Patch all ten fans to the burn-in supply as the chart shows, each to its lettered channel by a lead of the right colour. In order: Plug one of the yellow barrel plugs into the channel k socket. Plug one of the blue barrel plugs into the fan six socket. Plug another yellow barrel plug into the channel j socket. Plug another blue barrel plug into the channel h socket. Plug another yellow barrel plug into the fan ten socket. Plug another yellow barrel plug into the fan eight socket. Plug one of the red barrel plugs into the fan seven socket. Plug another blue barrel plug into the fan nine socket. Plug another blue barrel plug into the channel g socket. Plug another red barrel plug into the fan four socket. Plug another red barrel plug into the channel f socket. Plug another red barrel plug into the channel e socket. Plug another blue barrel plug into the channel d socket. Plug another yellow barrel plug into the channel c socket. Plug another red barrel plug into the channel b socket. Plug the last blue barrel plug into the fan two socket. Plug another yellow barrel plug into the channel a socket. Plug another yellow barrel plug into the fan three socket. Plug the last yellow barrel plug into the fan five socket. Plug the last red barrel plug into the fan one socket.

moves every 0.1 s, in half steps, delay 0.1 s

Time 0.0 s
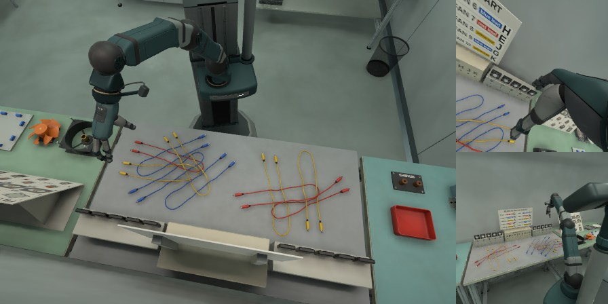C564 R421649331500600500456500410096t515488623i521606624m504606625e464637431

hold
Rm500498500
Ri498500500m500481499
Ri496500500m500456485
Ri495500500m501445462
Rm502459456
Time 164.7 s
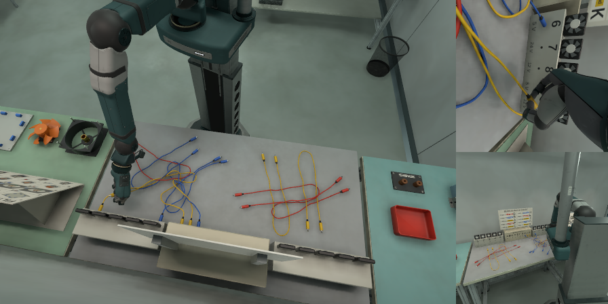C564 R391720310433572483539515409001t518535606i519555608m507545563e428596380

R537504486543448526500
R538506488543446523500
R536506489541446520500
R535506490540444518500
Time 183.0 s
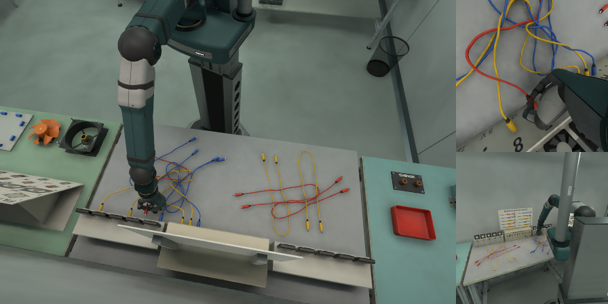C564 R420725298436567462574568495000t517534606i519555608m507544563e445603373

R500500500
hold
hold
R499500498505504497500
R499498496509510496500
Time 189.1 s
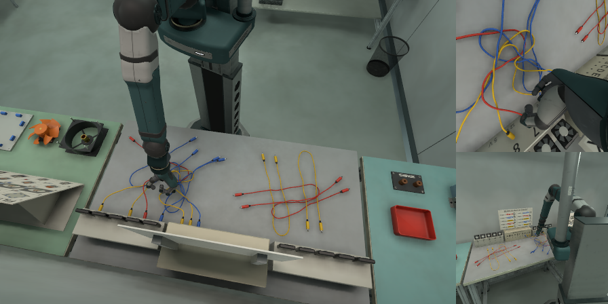C564 R433715317435567464576561478014t517527607i517568608m506544574e451581378

R555520608474550470500
R555522608474548467500
R552526605476544466500
R549528597476538466500
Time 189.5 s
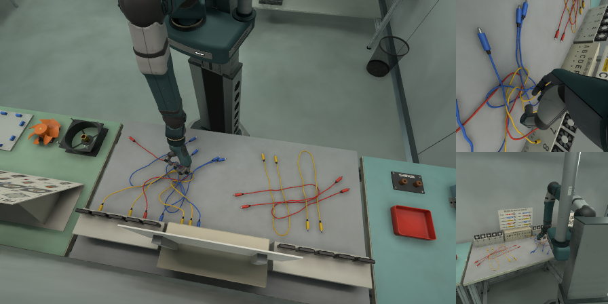C564 R447719344442577474570532436014t517527607i518568608m506544574e456580377

R542528583480532468500
R533526567484524474500
R524522552488518479500
R518516539491512484500
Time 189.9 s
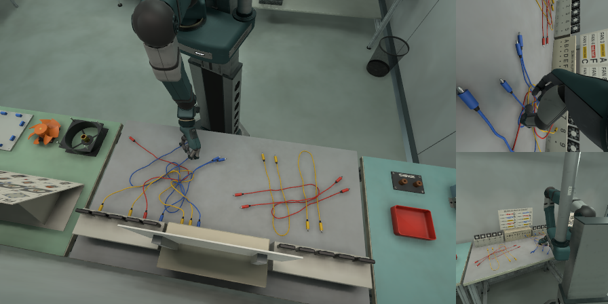C564 R455725361454585475558507419014t517527607i518568608m506544574e460592373

R511512526495508489500
R508508514495504493500
R503504508498502497500
hold
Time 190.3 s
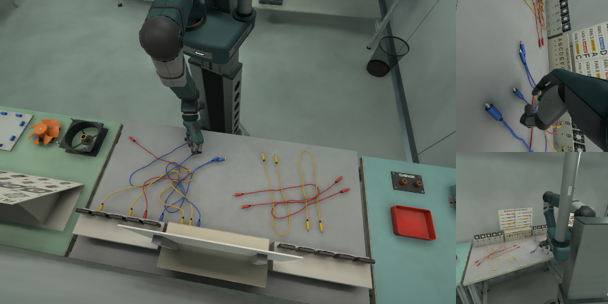C564 R458727366459587474553500415014t517527607i518568608m506544574e461596372

hold
hold
hold
R504512492500498500500
R508526484501496502500
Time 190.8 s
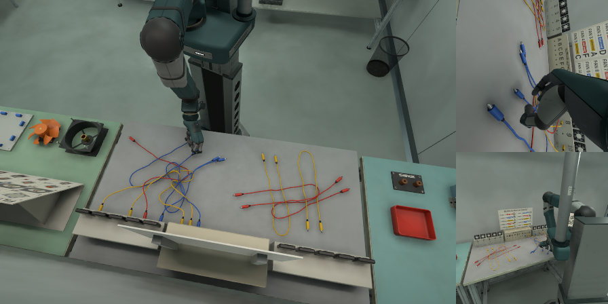C564 R458728366459587474554500416014t517527607i518568608m506544574e461597372

R508534484
R507534490500498500500
R505528497
R502518499t500505500i500495500
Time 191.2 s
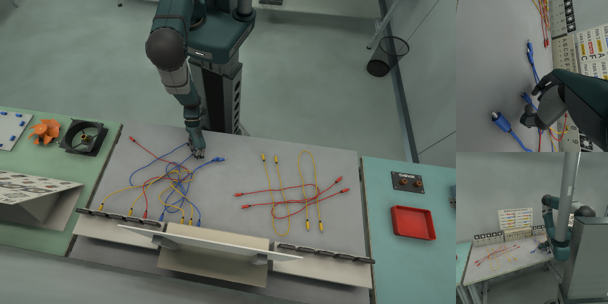C564 R460735363459587473555500417014t517527607i518568608m506544574e462604371

hold
Rt501504500i501495500
Ri501495500
Ri501495500
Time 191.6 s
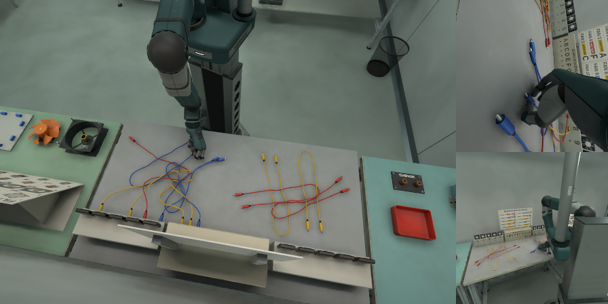C564 R460736363459587473555500417007t518531607i518563608m506544574e463604371

Rt500501500i500495500
Rt500503500i500495500
Rt500503500i500495501
Ri500498500
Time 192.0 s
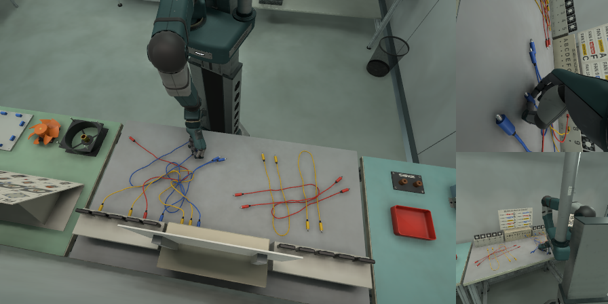C564 R460736363459587473555500417002t517533607i518558608m506543574e463604371

Rt500501499i500499499m500500499
R498504501i500498498m500500497
R501504502504504495500t501502498i501497498
R501502502506512488500m500500497
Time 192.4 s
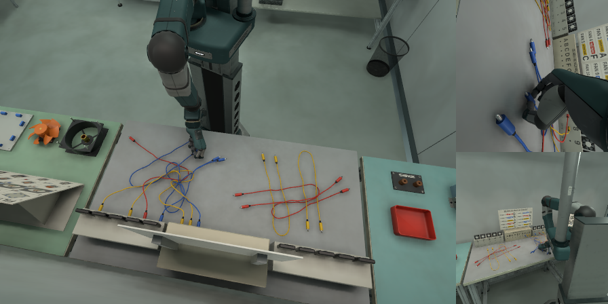C564 R460736363460588474554500416002t517534606i519557607m506544572e463604371

R502500503509520481500i500497500m500500497
R502500503513528476500
R505502504514534471500t499501500m500500497
R505502504513540466500i500498499
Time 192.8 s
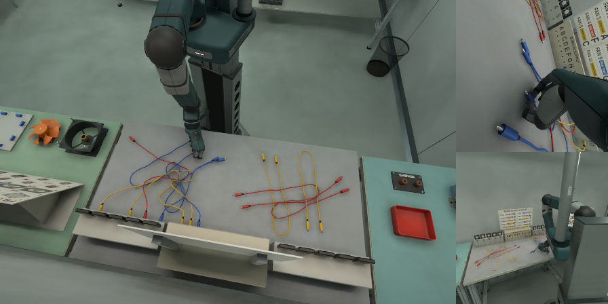C564 R461736364472595488536499407001t518534606i519557608m506544568e462600371

R507502503510544466500
R507502503507544465500i500497499
R507500503504544468500i500498499
R507502503501544467500
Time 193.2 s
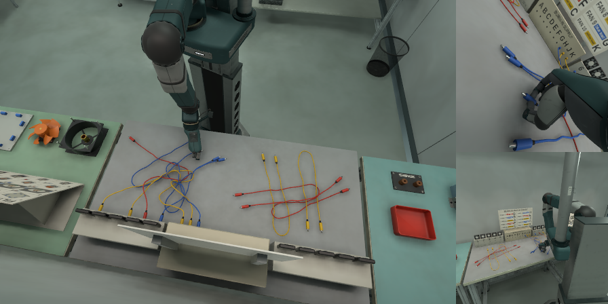C564 R463737365493600499508500400001t517534606i519557608m506544567e461599372

R507502500499544467500
R507502500494544467500m500500501
R507502500490544465500
R507502500487542465500t501501500
